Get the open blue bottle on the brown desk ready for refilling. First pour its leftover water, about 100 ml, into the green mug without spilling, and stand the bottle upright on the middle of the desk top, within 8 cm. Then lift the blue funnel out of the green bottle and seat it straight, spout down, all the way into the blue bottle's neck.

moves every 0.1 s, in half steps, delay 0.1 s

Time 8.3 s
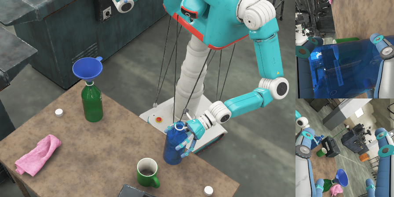C549 R484665536534507406407485466126t500427623i572500623m500572623r428500623e473730609 L536760415419538456489565575114t500564624i556500624m500436625r436500623e641740476

Li483500500m500510502
L500490500m501507501
L500476500i484501500m501505501r518501501
L495464503506500501500i485501500m501505501r518502501
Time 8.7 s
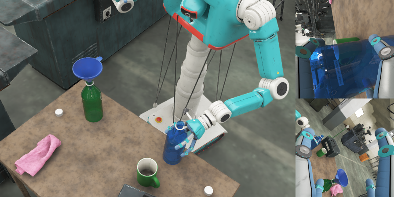C549 R484665536534507406407485466126t500427623i572500623m500572623r428500623e473730609 L536759415419538456489565575107t500562625i553500624m500441626r438500624e641740475

L488462508514500503500i485502500m501505501r518502501
L482468509524498504500i485502500m501505501r518502501
L480476510529498505500i485503500m502505501r518503501
L479482511535498506500i485503500m502504501r518503501
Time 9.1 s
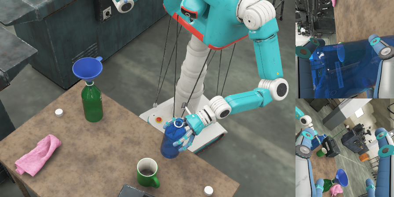C549 R484665536534507406407485466126t500427623i572500623m500572623r428500623e473730609 L533753417418542460488555583107t500562625i553500624m500441626r439500624e640739473

L474484512537498505500i485504500m502504501r518504501
L470486512537496505500i485504500m502504501r518504501e464506488
L468488514537496505500i485504500m502504501r518504501e458508491
L465490513537496505500t501492501i485505500m503504501r517505501
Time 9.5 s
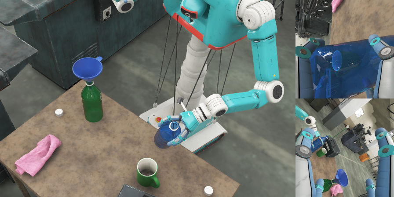C549 R484665536534507406407485466126t500427623i572500623m500572623r428500623e473730609 L527751420417548471484530594107t500561625i553500624m500441626r439500624e634739469

L464490511535498503500t501492501i485505500m503504501r517505501
L463492510537498502500t501492501i484505500m503504501r517505501
L461492509537496502500t501492501i484505500m503503501r518505501
L462494508537496502500t501492501i484505500m503503501r518506501
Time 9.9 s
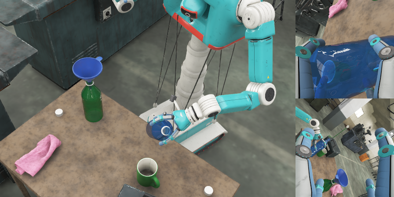C549 R484665536534507406407485466126t500427623i572500623m500572623r428500623e473730609 L519750422417552483482503598107t500561625i552500624m500441626r439500624e625740466

L464494507537498502500t501492501i484506500m503503501r518506501
L464496504535498503500t501492501i484506500m503504501r517506501
L463498502535498503500t501492501i484506500m503504501r517506501
L465500501537498502500i484506500m503503501r517506502
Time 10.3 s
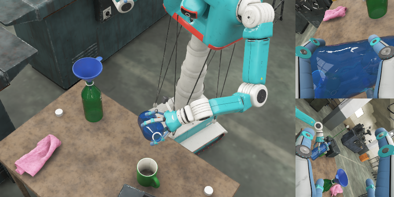C549 R484665536534507406407485466126t500427623i572500623m500572623r428500623e473730609 L510750423416554496480476595108t500561625i552500624m500440626r438500624e615739463

L471504500537498502500t501491502i484506500m503503501r518506502e455496496
L476510499537498502500t501491502i484506500m503503501r518506502
L481514500535498503500i484506500m503504501r518506502
L487516499534500504500t501491501i484506500m503504501r518506502
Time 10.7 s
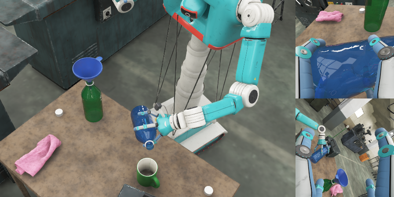C549 R484665536534507406407485466126t500427623i572500623m500572623r428500623e473730609 L504751423415551510480450584108t500561626i552500624m500439626r438500624e606738462

L492518498529500505500t501491501i484506500m503504501r518506502
L496514501524500504500t501492501i484506500m504503501r518506502
L498508501518500502500t501492501i484506500m504504501r518506502
L500502500511500502500t501492501i484506500m504504501r518506501
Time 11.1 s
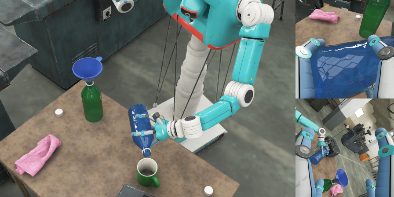C549 R484665536534507406407485466126t500427623i572500623m500572623r428500623e473730609 L502755423413546520481433572108t500560626i552500624m500439626r438500624e601737462

Lt501492501i484506500m504504501r518506501
Lt501492501i484506500m504504501r518506501
Lt501492501i484506500m504504501r518506502
Lt501492501i484506500m504504501r517506502
